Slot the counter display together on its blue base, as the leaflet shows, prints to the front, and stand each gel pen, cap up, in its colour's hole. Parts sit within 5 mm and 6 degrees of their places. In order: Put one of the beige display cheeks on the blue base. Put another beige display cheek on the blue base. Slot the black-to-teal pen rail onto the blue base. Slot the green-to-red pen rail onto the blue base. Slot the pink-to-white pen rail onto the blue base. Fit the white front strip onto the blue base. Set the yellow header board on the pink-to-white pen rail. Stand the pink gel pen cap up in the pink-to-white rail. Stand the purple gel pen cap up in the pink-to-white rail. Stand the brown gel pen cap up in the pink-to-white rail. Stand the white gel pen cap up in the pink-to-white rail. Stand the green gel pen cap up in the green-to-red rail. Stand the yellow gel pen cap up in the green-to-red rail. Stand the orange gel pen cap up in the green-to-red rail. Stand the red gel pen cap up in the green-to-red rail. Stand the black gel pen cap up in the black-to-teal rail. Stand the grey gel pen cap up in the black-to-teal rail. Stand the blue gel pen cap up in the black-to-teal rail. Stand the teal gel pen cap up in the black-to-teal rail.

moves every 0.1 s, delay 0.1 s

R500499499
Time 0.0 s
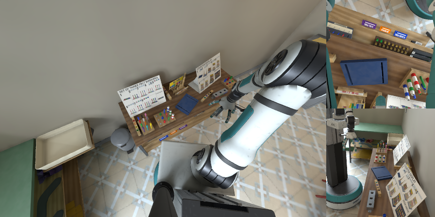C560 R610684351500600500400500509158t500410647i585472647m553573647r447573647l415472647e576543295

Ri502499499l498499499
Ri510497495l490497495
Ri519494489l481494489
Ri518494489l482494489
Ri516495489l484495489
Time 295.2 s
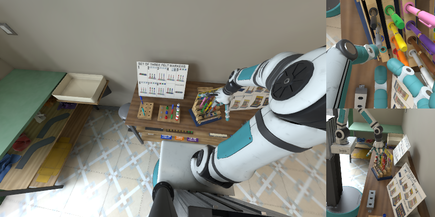C560 R588654348497600506576498565019t500482647i613464629m510514646r490514646l387463629e558531269

R480462505499498500500t500499500m501501500r499501500
R466479509499496500500
R454497511499494500500
R447508513499493500500
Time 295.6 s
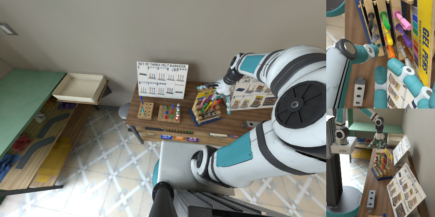C560 R579639350497600505574498567020t500482647i613464629m511514646r489515646l387463629e554530261

R444513514500493500500
R443516515500493500500
R443516514500493500500
R443516514500493501500
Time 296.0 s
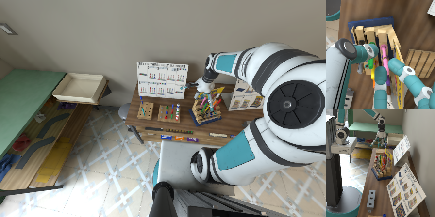C560 R555644356498600504567498574021t500482647i613464629m511515646r489515646l387463629e553530265

R443516514500493501500
R443516515500493501500
R443516514499493500500
R443516514499493500500
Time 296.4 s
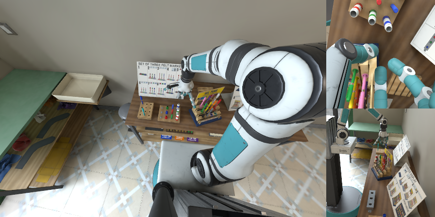C560 R530651362499600503558498581021t500482647i613464629m511515646r489515646l387463629e548532277

R443516514500493501500
R443516514500493501500
R443516514500493501500
R443516514500493501500
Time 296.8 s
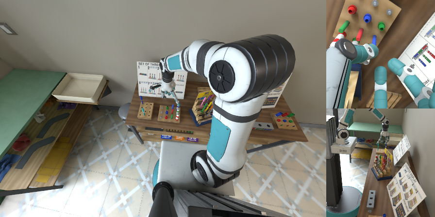C560 R504658368500600501550499587021t500482647i613464629m511515646r489515646l387463629e538538289

R443515514500493500500
R443515514500493500500
R444516514500494501500
R450514512500494501500
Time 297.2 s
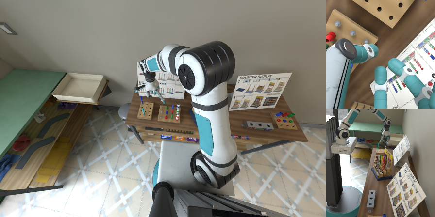C560 R479664374501600500540499592021t500482647i613464629m511515646r489515646l387463629e524548300

R457512510500494501500
R470508507500496501500
R482504504
R492501502501499501500
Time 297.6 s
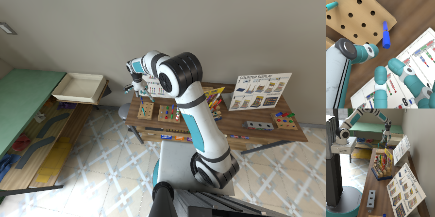C560 R460670379501600500533500595021t500482647i613464629m511515646r489515646l387463629e514558307

hold
R501499499500500500500
hold
hold
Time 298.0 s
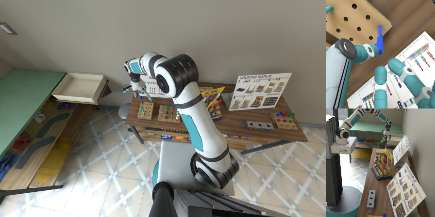C560 R458670380500600500532500595021t500482647i613464629m511515646r489515646l387463629e513560308

R502503498
R502507497
R501511498
R501513498
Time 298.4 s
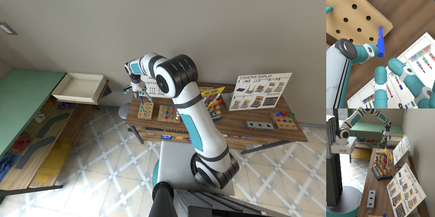C560 R458672379500600500532500595021t500482647i613464629m511515646r489515646l387463629e512560308

R501511499
R501507499
R501503499
hold
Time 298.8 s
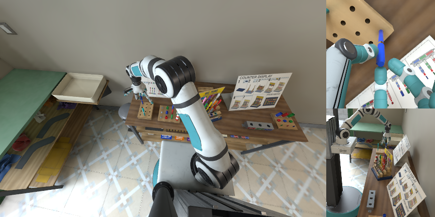C560 R458678379500600500532500595021t500482647i613464629m511515646r489515646l387463629e511562309

hold
Rt500504500m498498500r502497500
Rt500505500m497497500r503496500
Rt500505500m497496500
Rt500505500m497496500r503496500
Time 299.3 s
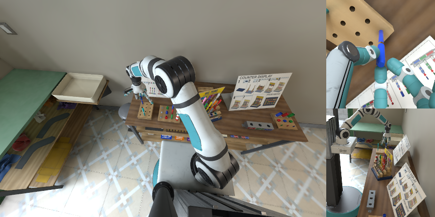C560 R458678379500600500532500595015t500485647i613464629m509513647r491513647l387463629e511562310

Rm497496500r503496500
Rt500504498i499500501m498497498r502497498l501500501
Rt500507495i497501503m497495496r504495496l505501504
Rt500510494i494502505m496494495r505493495l506502505
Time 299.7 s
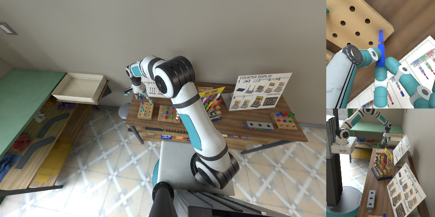C560 R458678379500600500532500595009t500488647i612463630m507510647r493510647l387463629e511562310

Ri493502506l506502505
Rt500509495i494502505m496493496l506502505
Ri494502505l506502505
Ri494502505l506502505
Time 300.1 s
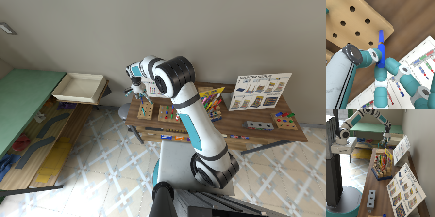C560 R458678379500600500532500595007t500489646i605466636m507510646r493510646l395466636e511562310

Ri494502504l506502504
R501496499i497501502r504493495l506502504
R501489499
R501482499i497501502l505502503
